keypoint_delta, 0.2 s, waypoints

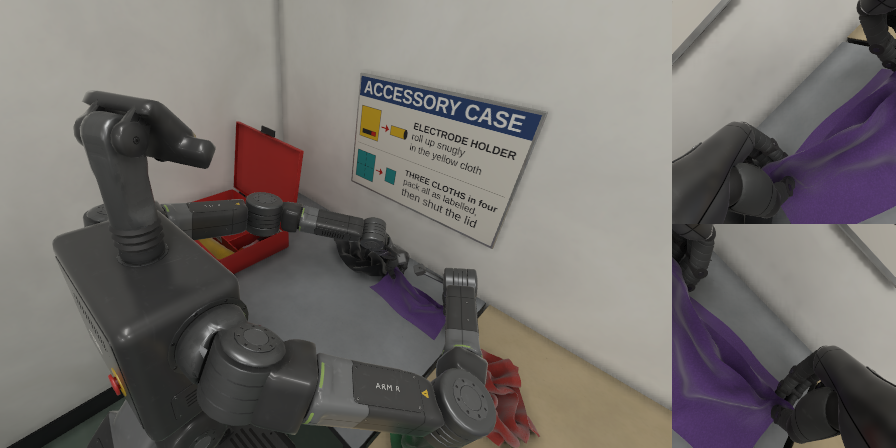R 358 707 643, 0 100 0, 56 1 83, 1, tips 15 40 123, 21 56 126, 4 57 125, -13 50 122, -28 52 109. L 224 707 782, 0 100 0, -83 0 -56, 0, tips 16 -45 121, 21 -60 125, 4 -57 124, -12 -55 121, -28 -57 110. Base. Camera 1559, 3 55 83, 100 -5 0

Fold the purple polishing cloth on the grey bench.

R491485491503499504498499497t502517493i499488496m500494497r500500500l500500500 L492483492499501498499501498t501491496i499509496m500503499r500499500l500500500 B500500500
